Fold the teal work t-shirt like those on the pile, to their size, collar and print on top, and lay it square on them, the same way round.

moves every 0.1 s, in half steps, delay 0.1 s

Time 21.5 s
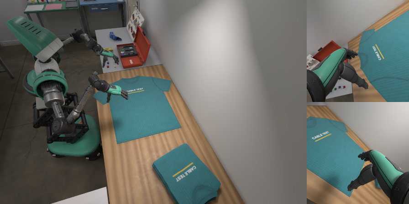C548 R445705440501600500590499543096t515488623i521606624m504606625r487607622l472604602e374713389 L418707532500600500410499456096t515512623i521394624m504394625r487393622l472396602e348677591

hold
R503498493500504500500
R509496480500510500500
R514494470500514500500
R517494463500518500500
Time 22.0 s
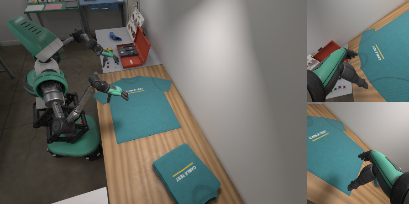C548 R446705437501600500592499539096t515488623i521606624m504606625r487607622l472604602e374713389 L418707532500600500410499456096t515512623i521394624m504394625r487393622l472396602e348677591

R518494458500520500500
R520492454500522500500
R524492452500524500500
R524492449497524499500
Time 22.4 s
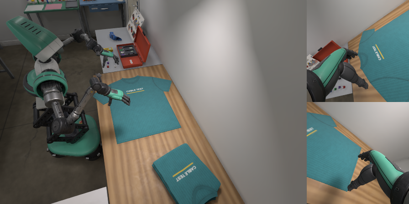C548 R450704428501600501597499524096t515488623i521606624m504606625r487607622l472604602e374713389 L418707532500600500410499456096t515512623i521394624m504394625r487393622l472396602e348677591

R525490446497526499500
R524490444500528500500
R525490443500528500500
R527490442500528500500
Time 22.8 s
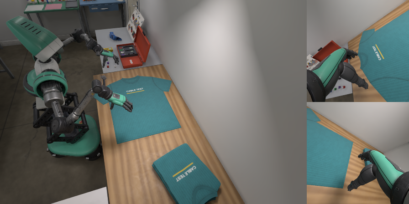C548 R456702416500600501600500505096t515488623i521606624m504606625r487607622l472604602e374710388 L418707532500600500410499456096t515512623i521394624m504394625r487393622l472396602e348677591

R527490442499528498500
R526492441497528499500
R527490442497528499500
R527490442500528500500
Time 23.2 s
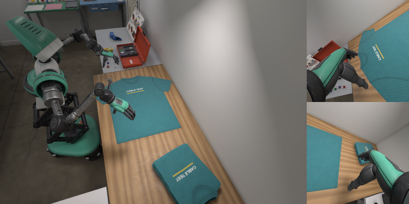C548 R461700403500600500599500484096t515488623i521606624m504606625r487607622l472604602e375706388 L418707532500600500410499456096t515512623i521394624m504394625r487393622l472396602e348677591

R525492443500528500500
R525492446499528498500
R524490449499526498500
R523490450499524498500
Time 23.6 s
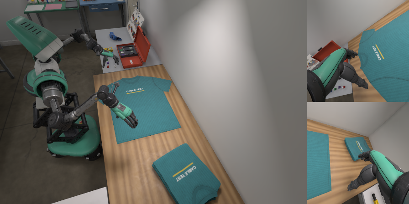C548 R467698391500600500593500463096t515488623i521606624m504606625r487607622l472604602e375699387 L418707532500600500410499456096t515512623i521394624m504394625r487393622l472396602e348677591

R520492454498522501500
R519492459498520501500
R517492463499518498500
R514494467499516498500
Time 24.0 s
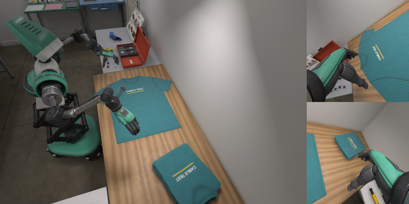C548 R472696381499600500586501449096t515488623i521606624m504606625r487607622l472604602e376689388 L418707532500600500410499456096t515512623i521394624m504394625r487393622l472396602e348677591

R510496479500510500500
R506498491
hold
R498498501499500498500
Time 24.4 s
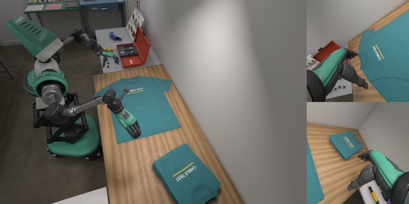C548 R474696377500600500583501444096t515488623i521606624m504606625r487607622l472604602e376684390 L418707532500600500410499456096t515512623i521394624m504394625r487393622l472396602e348677591

hold
hold
R499500503
R497504518500494500500t500503501i500498501m500499500r500499500l500499501
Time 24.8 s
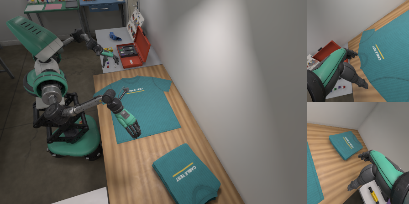C548 R473696377500600500583500444096t515488623i521606624m504606625r487607622l472604602e376685389 L418707532500600500410499456096t515512623i521394624m504394625r487393622l472396602e348677591

R498506537500490500500t500508502i500496501m500498500r500497500l500498501
R496506550500486500500t500501500i500499500m500499500
R495506558500484500500t500509502i500495501m500495500r500496500l500498501
R494508565501480502500t500499500i500499500m500496500r500498500
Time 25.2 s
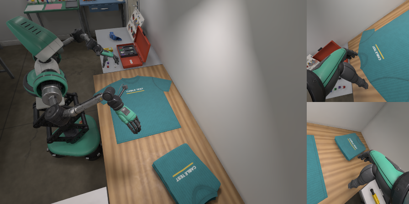C548 R473697386500600500587499451096t515493624i521603625m504605625r488604622l472602603e376687389 L418707532500600500410499456096t515512623i521394624m504394625r487393622l472396602e348677591

R495510570501480502500t500501500i500497500m500498500r500498500l500501500
R495512577500478500500t500499500i500499500r500498500l500498501
R494512580500478500500t500506501i500497501m500499500r500496500l500497502
R494512583503476501500t500501500i500499500m500499500r500497500l500499501
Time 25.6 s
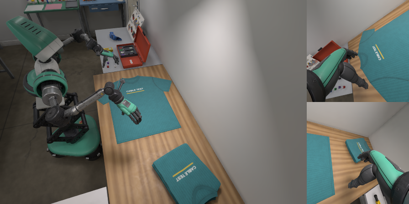C548 R472700402500600499594499465092t515494625i521600625m504602625r488601622l472600605e376689388 L418707532500600500410499456096t515512623i521394624m504394625r487393622l472396602e348677591

R494512587503474501500t500508501i500494501m500497500r500497500l500499501
R493512590500474500500t500498499i500500499
R493512590500474500500t500501499i500497500m500495500r500497500l500497501
R492512591503474501500t500499500i500501500m500499500l500498501e507484507
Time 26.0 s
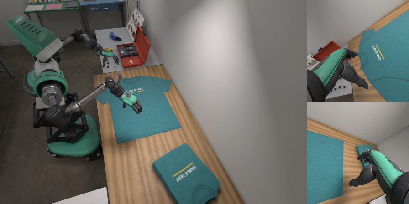C548 R471702421500600499599500483084t515499625i521596626m504599625r488597622l472598606e376687389 L418707532500600500410499456096t515512623i521394624m504394625r487393622l472396602e348677591

R493512593503474501500t500510501i500494501m500496500r500496500l500498501e509478511
R494512591500474500500t500501500i500499500m500498500r500498500l500498501e511472514
R494512591502474499500t500501500i500501500m500499500r500497500l500497501
R493512590502474499500t500511500i500495500m500496500
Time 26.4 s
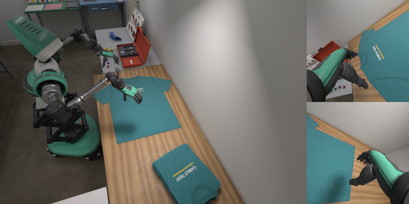C548 R469705441500600499600500503077t515503625i521593626m504595625r488594622l472595607e379682392 L418707532500600500410499456096t515512623i521394624m504394625r487393622l472396602e348677591

R494510587502474499500t500500499i500498499m500495500r500496500l500498501
R495510584502476499500t500499499m500495500
R495510581502478499500t500497499i500498499m500495500r500497500l500497501
R496510576500478500500t500506500i500496500m500498500r500498500
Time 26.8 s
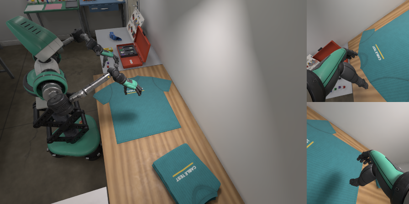C548 R468708459500600499598500521072t515504625i521591625m504591625r488590622l472593608e382675397 L418707532500600500410499456096t515512623i521394624m504394625r487393622l472396602e348677591

R496508571500478500500t501517500i500491501m500496500r500497500l500497501
R495508567503482501500t500502500i500497500
R496508560503484501500t500503500i500495500m500496500r500497500l500497500
R497506552502484499500t499495500i500500499
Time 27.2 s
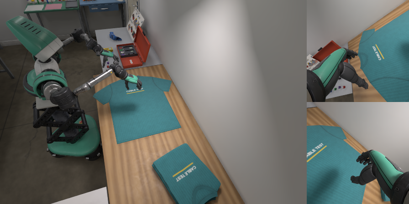C548 R467710475499600499593501536058t516513625i521584626m504586625r488587622l472589609e386668404 L418707532500600500410499456096t515512623i521394624m504394625r487393622l472396602e348677591

R498504544502486499500
R497502525i500501500
R498500508
R500500500500500500500
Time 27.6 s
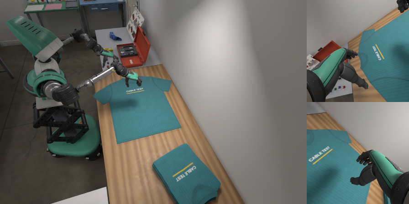C548 R467711483500600500590500543059t515510625i521584625m504585625r488586622l472587609e389666408 L418707532500600500410499456096t515512623i521394624m504394625r487393622l472396602e348677591

R499500498
hold
B503494498
B509484494
B516473491
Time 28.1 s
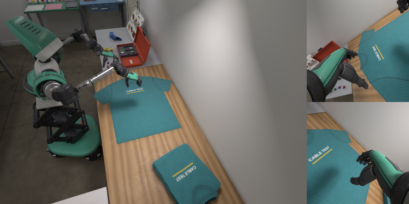C548 R467711481500600499590500543060t515510625i521584625m504585625r488586622l472587609e389666407 L419707532500600499410500457096t515512623i521394624m504394625r487393622l472396602e349677590

B521463487
B525455484
L504500495 B529449482
B531446481
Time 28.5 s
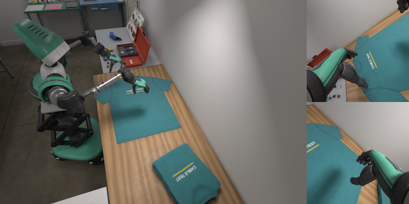C548 R484712463500600500592501539060t515510625i521584625m504585625r488586622l472587609e400666394 L437707515500600499408499461096t515512623i521394624m504394625r487393622l472396602e366677579

B531445481
B529446481
B527450482
B525456484
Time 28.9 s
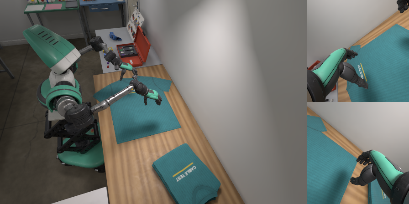C548 R504712436499600500594501533060t515510625i521584625m504585625r488586622l472587609e416666373 L460707491499600500406499466096t515512623i521394624m504394625r487393622l472396602e393677559

B521465487
B515474491
B508485495
hold
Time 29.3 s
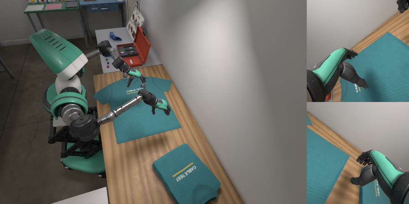C548 R515712419499600500595501530060t515510625i521584625m504585625r488586622l472587609e426666358 L474708475499600500405499469096t515512623i521394624m504394625r487393622l472396602e411677545

hold
hold
hold
hold
